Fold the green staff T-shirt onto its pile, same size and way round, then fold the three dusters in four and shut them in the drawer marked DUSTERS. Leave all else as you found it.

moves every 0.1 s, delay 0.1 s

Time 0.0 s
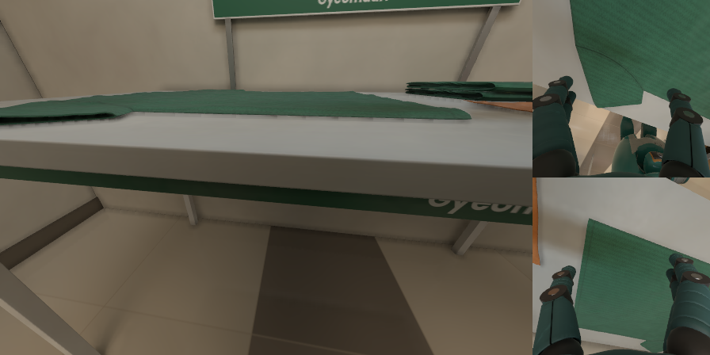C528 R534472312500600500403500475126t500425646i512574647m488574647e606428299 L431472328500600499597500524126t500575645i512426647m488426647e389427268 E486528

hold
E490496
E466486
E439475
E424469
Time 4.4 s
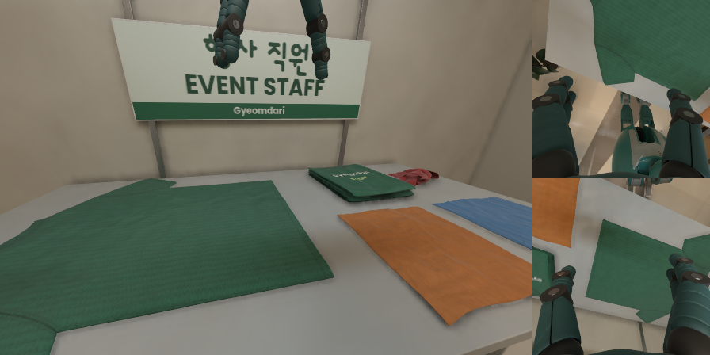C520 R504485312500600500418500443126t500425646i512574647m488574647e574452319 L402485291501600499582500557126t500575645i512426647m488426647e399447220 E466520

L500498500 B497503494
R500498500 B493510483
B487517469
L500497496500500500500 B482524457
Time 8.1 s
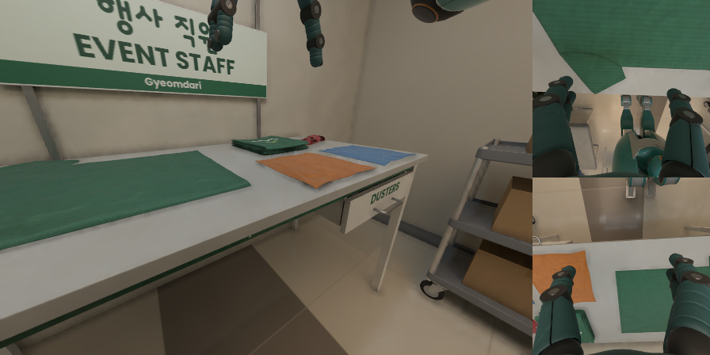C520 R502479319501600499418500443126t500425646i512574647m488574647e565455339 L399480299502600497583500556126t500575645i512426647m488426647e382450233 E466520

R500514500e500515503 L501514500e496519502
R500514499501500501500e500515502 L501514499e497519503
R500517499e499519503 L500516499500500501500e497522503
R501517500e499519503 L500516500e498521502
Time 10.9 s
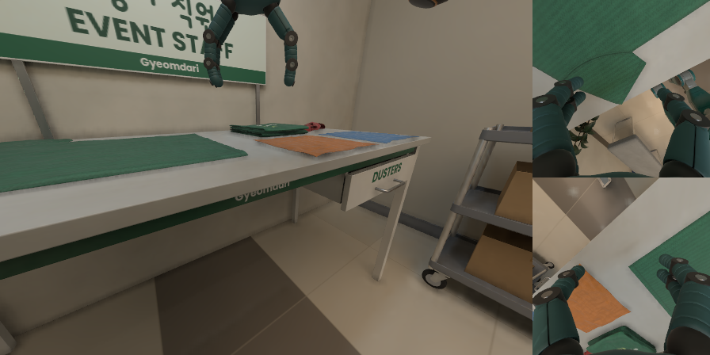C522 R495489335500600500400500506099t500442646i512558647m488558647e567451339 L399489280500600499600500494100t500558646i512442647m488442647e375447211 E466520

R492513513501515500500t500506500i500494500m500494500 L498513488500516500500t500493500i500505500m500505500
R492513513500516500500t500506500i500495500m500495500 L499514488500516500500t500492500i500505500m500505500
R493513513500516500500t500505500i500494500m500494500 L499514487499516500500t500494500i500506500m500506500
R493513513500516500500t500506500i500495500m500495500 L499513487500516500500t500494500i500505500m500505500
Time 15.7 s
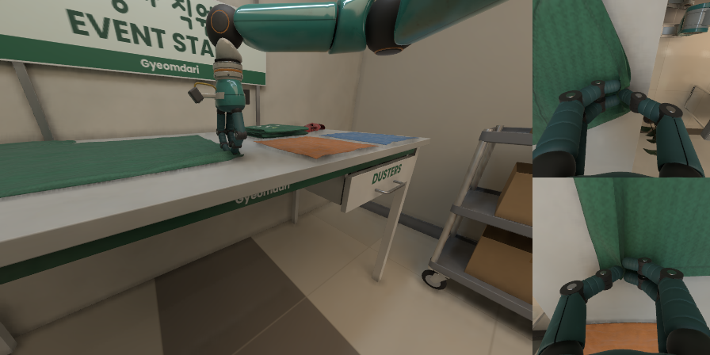C522 R482522356500600500443500582000t500493640i512510643m488510643e555466343 L398523259500600499557500418000t500507639i512491642m488491642e372457190 E466520

Rt500491504i500507503m500507503 Lt500510504i500493503m500492503
Rt500489503i500509502m500509502 Lt500512504i500490503m500490503
Rt500491502i500508502m500508502 Lt500510503
Rt500493502i500507502m500507502
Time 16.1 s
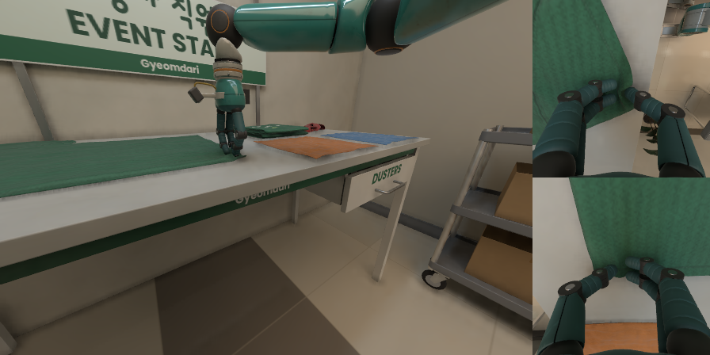C522 R482522356500600500443500582016t500483644i512516646m488516645e555466343 L398523259500600499557500418017t500517644i512483646m488483646e372457190 E466520

Rt500497501i500503501m500504501 Lt500501501i500499501m500499501
Rt500501500i500500501m500501500 Lt500496499i500503500m500502500
R500502501t500505498i500496499m500497499 Lt500490497i500507498m500507498
Rt500509497i500494498m500494498 Lt500487495i500509497m500509497
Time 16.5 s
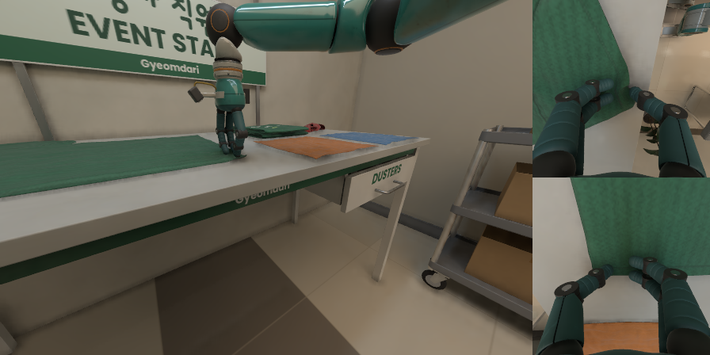C522 R482522356500600500443500582019t500482645i512518646m488518646e555465343 L398523260500600500557500418016t500517644i512484646m488483646e372457190 E466520

Rt500507498 Lt500492497i500506498m500507498
Rt500506498i500495498m500495499 Lt500496499i500504499
Rt500509497i500492498m500492498 Li500502500
Rt500510496i500491498m500491498 Li500502500m500502500
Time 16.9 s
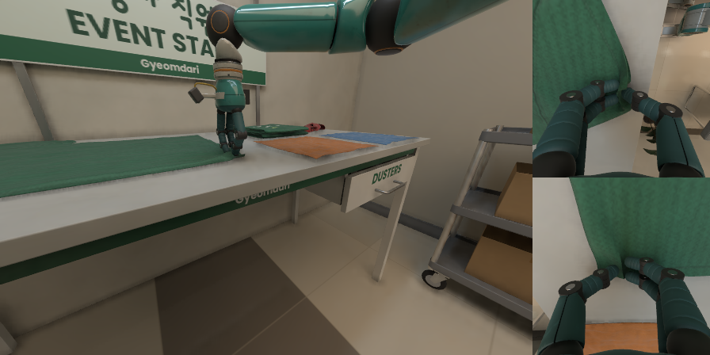C522 R482522356500600500443500583003t500491642i512511644m488511644e555466343 L398523259500600499557500418002t500509642i512490644m488490644e372457190 E466520

Rt500512495i500490497m500490497 Lt500495499i500504499m500504499
Rt500510496i500491497m500491497 Lt500493497i500506498m500506498
Lt500488495i500510497m500510497
Rt500511495i500490496m500491497 Lt500487494i500512496m500511496
Rt500513494i500488495m500489496 Lt500485492i500513495m500513495
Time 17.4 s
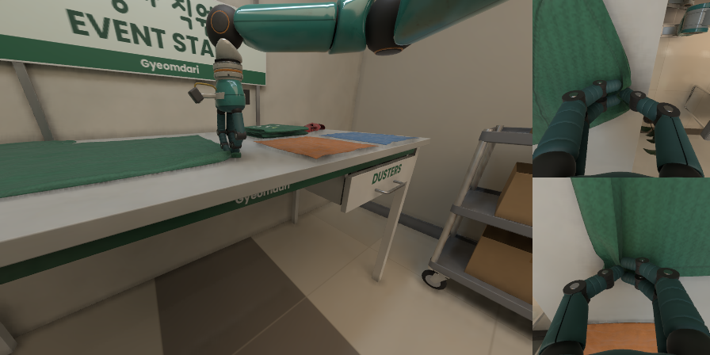C522 R482522356500600500443500582000t500496641i512507644m488506643e555466343 L398523259500600499557500418000t500506642i512493644m488493644e372457190 E466520

Rt500514493i500487495m500488495 Lt500484491i500514494m500514494
Rt500515492i500486494m500487495 Lt500483491m500515494
Rt500516491i500485493m500487494 Li500514493m500515493
Ri500485493m500487494 Lt500482490
Li500515493
Ri500484493m500487494
hold
Rt500517491 Lm500516493
Rt500517490m500487493
Rm500486493
Rt500517490i500484492
R500500500 L500500500
R500498499 L500497500m500516492
R501494498 L501493499
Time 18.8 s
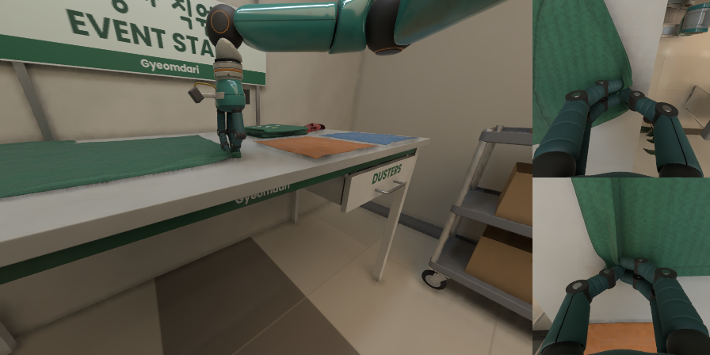C522 R482522356500600500443500583000t500496642i512506645m488504644e555465343 L398523259500600499557500418000t500506642i512494645m488493645e372457190 E466520

R503490497 L503489497
R504488496 L504488495
R505489494 L505489494499500499500
R506492493 L506492494
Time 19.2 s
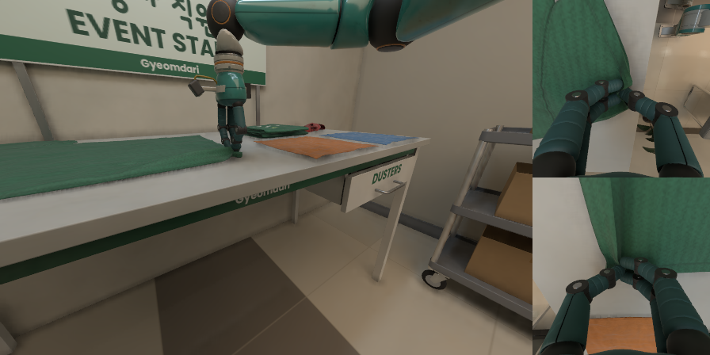C522 R483518354500600500443500582000t500496642i512506645m488504644e557463342 L399518258500600499557500418000t500506642i512494645m488493645e373455189 E466520

R508494492 L508494493498500499500
R510496491 L510495491497500498500
R511497490 L511497490497501498500t500481489
R511497489 L512498489497500498500
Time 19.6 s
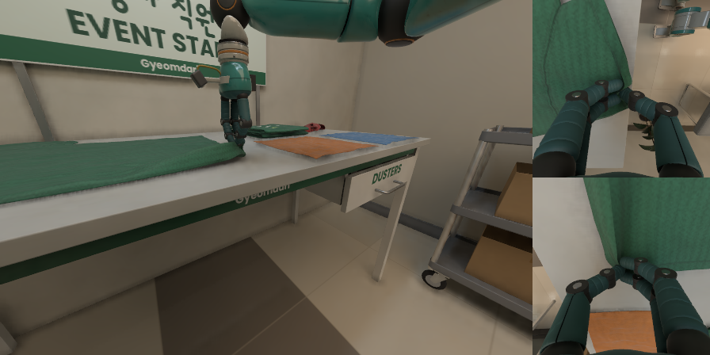C522 R487516351500600500443500583000t500496642i512506645m488504644e562462342 L403515255502600496557496418000t500506642i512494645m488493645e373454188 E466520

R510498491 L510498491
R508499493 L507499493499500499500
L503500497
hold
